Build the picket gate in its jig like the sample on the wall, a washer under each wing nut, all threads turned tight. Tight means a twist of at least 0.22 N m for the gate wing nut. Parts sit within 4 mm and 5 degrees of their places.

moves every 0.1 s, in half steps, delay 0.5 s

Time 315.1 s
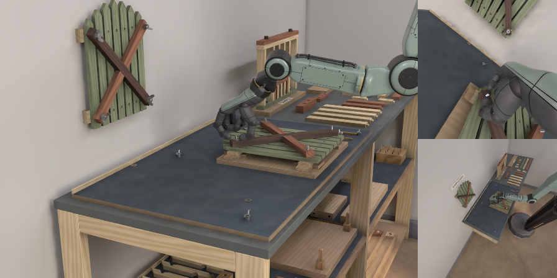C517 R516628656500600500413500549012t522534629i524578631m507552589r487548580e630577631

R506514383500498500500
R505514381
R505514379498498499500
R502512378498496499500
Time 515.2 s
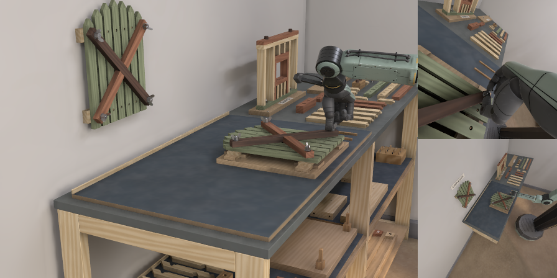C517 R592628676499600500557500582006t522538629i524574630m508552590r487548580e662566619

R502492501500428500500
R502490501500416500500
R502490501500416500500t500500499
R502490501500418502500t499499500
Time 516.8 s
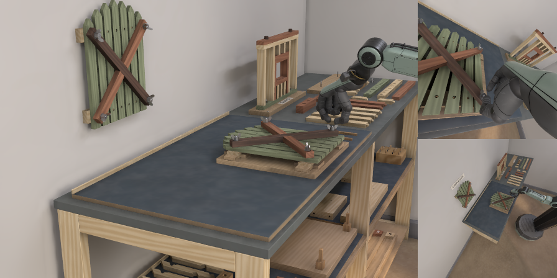C517 R592623677501600500441500581005t522539629i524574631m508552590r487548580e686571611

R498500500498444500500
R499498502500444500500
R498500500500440500500
R498500500500434500500
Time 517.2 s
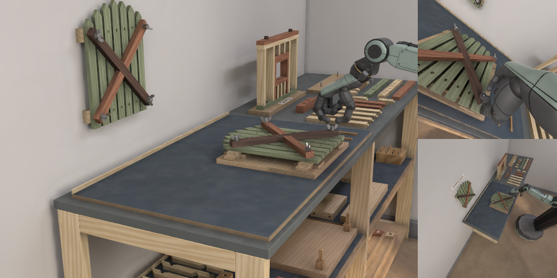C517 R592623678500600501416500555005t522539629i524574631m508552590r487548580e687571612

R498500500500430498500
R498500500500424498500
R498500499498418499500
R498500499498412499500
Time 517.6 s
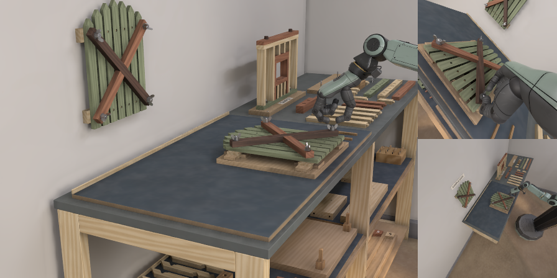C517 R591623678500600500401500516005t522539629i524574631m508552590r487548580e683570617

R498500499500408498500
R500504498500416498500
R500518498500450498500
R500528498500492498500
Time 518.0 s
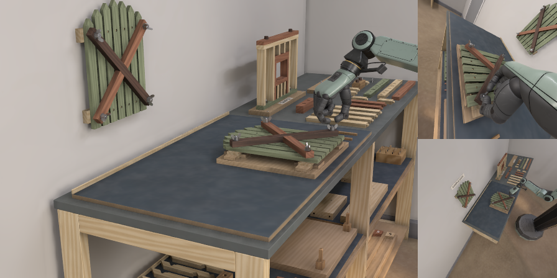C517 R591623678499600501410500456005t522539629i524574631m508552590r487548580e674567628

R504520499500538498500
R504508501500570500500
R504500501500584500500
R504500499500586500500
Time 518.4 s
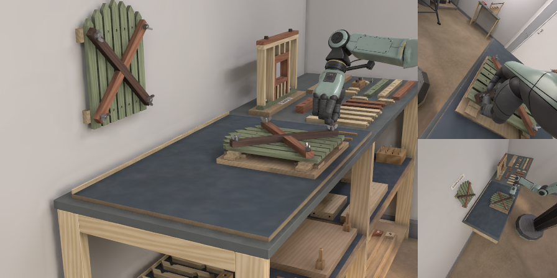C517 R590624677499600500453500412005t522539629i524574631m508552590r487548580e660560643

R502500501502582500500
R502500501502578500500i500500499
R502500501502574501500t502501499
R502500501502570501500
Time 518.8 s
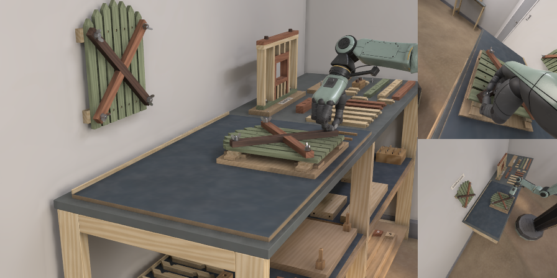C517 R591628678500600500427500432005t522539629i524574631m508552590r487548580e664562640

R502498501502556501500t503501500
R500498500500530502500i500499500
hold
Rt502504498i500496498m500500498r500500498
